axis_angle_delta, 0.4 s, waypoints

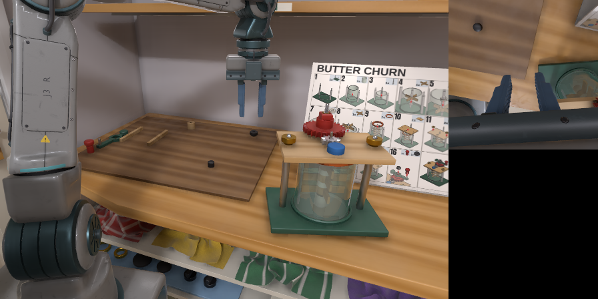R 397 -270 186, -1 -1 -100, 15 -99 1, 31. Base. Camera -259 -333 390, 89 17 -42, 19 -98 0

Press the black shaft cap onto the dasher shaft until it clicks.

position: 4.1 9.8 -11.6; rotation: 0.90 -0.43 -0.06 0.2
base: 0.0 0.0 0.0
